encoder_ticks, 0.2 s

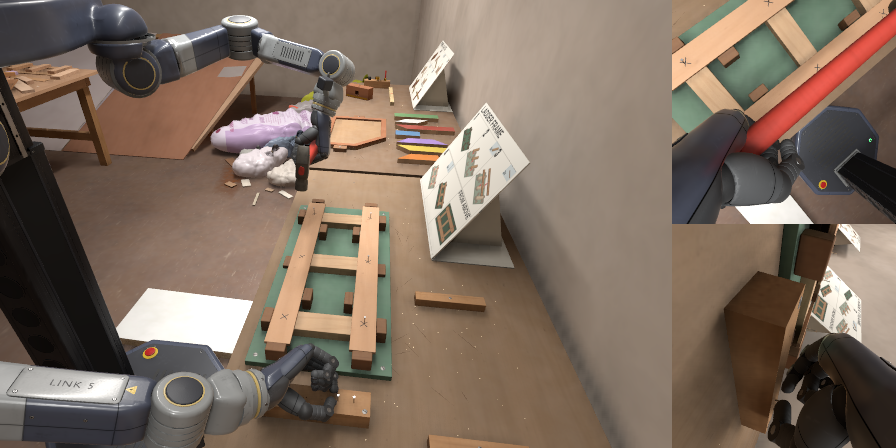R joints 74 59 -105 78 -40 25 20, 589 -269 36, 88 -1 -47, 1 100 0, 1, tips 17 36 106, 18 59 108, 6 43 74, -10 40 66, -21 39 59. L joints 51 96 -98 77 123 -91 21, 421 221 188, -80 -21 -56, -60 28 75, 0, tips 35 -65 102, 21 -42 64, 5 -40 64, -10 -37 60, -22 -34 57. Torso joints 543. Base. Camera 604 -616 573, -7 83 -55, 99 10 3
2885,2725,853,2939,1595,2332,2271,1,17,36,106,18,59,108,6,43,74,-10,40,66,-21,39,59,2628,3145,937,2920,3449,1015,2282,0,35,-65,102,21,-42,64,5,-40,64,-10,-37,60,-22,-34,57,543,0,0,2048

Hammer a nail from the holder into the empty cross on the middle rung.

2875,2723,859,2928,1597,2333,2270,1,17,35,106,18,59,108,6,44,73,-10,40,65,-21,39,59,2635,3142,941,2922,3452,1019,2275,0,34,-66,101,20,-42,60,5,-41,62,-11,-44,53,-23,-41,48,543,0,0,2048
